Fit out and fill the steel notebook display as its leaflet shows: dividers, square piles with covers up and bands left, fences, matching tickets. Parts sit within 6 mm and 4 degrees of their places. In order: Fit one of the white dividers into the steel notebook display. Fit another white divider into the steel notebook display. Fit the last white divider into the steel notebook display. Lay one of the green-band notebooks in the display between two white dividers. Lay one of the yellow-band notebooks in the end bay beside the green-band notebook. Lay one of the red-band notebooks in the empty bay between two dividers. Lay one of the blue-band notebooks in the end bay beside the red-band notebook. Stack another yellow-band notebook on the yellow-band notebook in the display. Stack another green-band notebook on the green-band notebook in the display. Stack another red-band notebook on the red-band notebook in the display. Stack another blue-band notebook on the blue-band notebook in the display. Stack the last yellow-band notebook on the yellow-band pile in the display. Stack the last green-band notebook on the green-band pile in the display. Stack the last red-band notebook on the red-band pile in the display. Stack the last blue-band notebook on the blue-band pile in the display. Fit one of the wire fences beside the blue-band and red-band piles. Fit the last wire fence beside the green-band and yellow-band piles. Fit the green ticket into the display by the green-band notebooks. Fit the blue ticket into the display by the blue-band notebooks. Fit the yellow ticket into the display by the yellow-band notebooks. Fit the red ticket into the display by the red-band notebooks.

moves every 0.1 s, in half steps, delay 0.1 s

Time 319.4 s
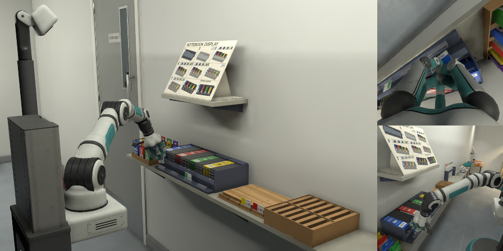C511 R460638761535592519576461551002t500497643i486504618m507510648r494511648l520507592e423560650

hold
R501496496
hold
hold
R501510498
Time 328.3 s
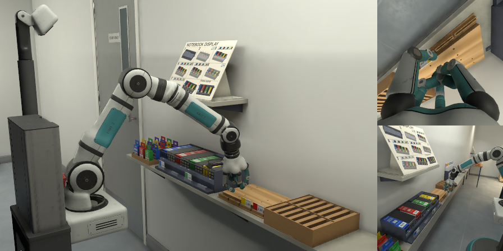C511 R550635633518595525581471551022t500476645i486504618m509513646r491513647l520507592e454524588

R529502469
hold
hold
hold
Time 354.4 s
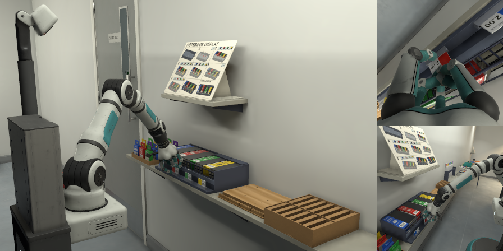C511 R480644733531589533578457546022t500476645i486504618m509512648r491516647l520507592e432536630

R496496495m501501499r500496499
R496496495
R499492496
R499486498
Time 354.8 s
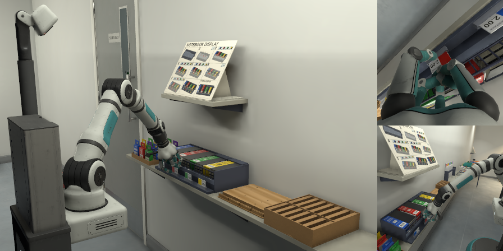C511 R479644733531589533578457546022t500476645i486504618m509513647r490514647l520507592e431535629

R499474498
R499468498
R499476496
Rt500501499
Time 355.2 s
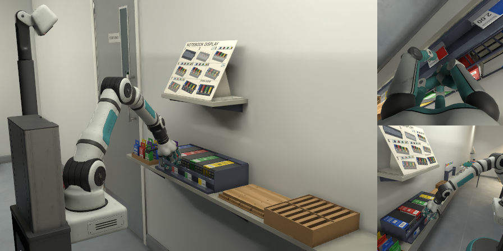C511 R479639733531589533578457546022t500476645i486504618m509513647r491513647l520507592e431534628

R499498498
hold
R497494497t500510495i515495517m495493489r505493489l489496527
R484476488t500513490i570477536m497495487r503495487l438479560
R471458479t500508489i625460508m500499488r500500488l375459541
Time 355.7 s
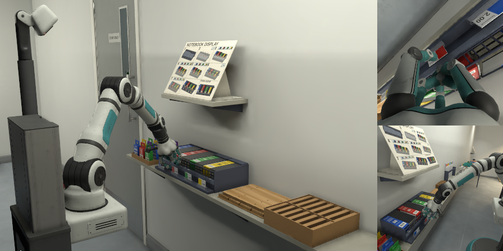C511 R479638733531589533578457546017t500479644i488504621m508512645r492511645l520507595e431533627

R459450472t500497494m504507496r496505495
R453454465t500492497m505507496r495507496
R448456463t500489498i523493484m506509498r494509498l471491484
R445458461t500489499i507498494m506509498r493509498l488496491
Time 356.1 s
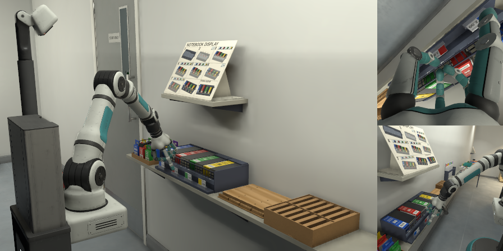C511 R471629728531589533578456546017t500483634i606466635m510513634r490513634l403469642e426526619

R443460460t500489499m507510500r493510500l490496491
R443460460t500489503m507510504r493510504
R448462463t500489507m507510508r493510508
R455466467t500490509m505507508r494509510
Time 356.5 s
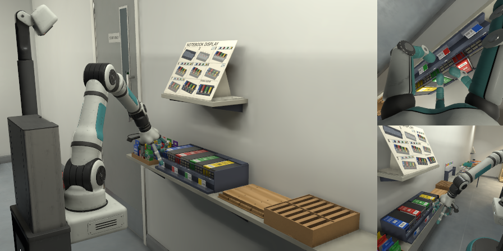C511 R460621720531589533577456546040t500472633i612464629m516522632r484522632l391464632e420520609

R471480479t500490510m507510510r495507509
Rt500490507m507510508r493509508
R499498498t500490504m508510505r493510505
Rt500489501m507509502r492510502
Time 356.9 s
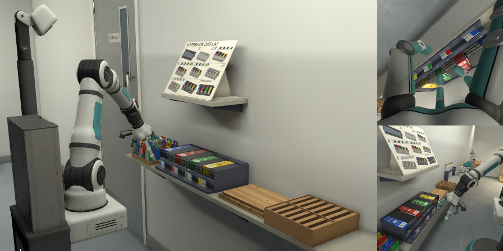C511 R452616715531589533578456546071t500457645i613464629m526536645r475535644l388463629e417517603

Rt500489500m507509500r493510500
Rt500487500m507510500r493510500
Rt500488500m507509500r493509500
hold
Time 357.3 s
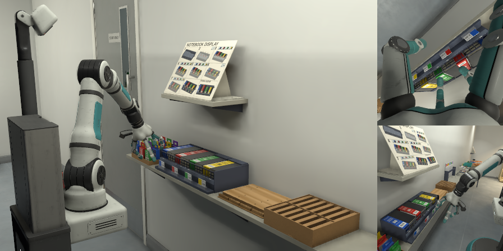C511 R452616715531589533578457546099t500443646i613464629m534546647r466546647l388463629e417517603

hold
hold
hold
Rm500501500
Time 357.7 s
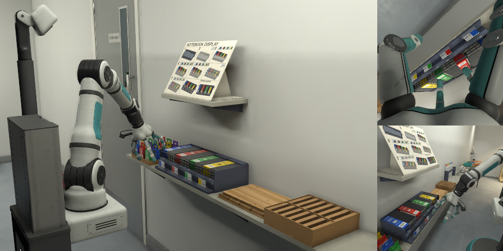C511 R452616715531589533578457546114t500435646i613464629m538552647r462552647l388463629e417517603

hold
hold
hold
hold
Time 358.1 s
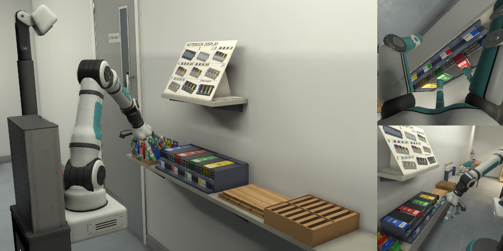C511 R452616715531589533578457546114t500435646i613464629m538553647r462552647l388463629e417517603

hold
hold
hold
hold
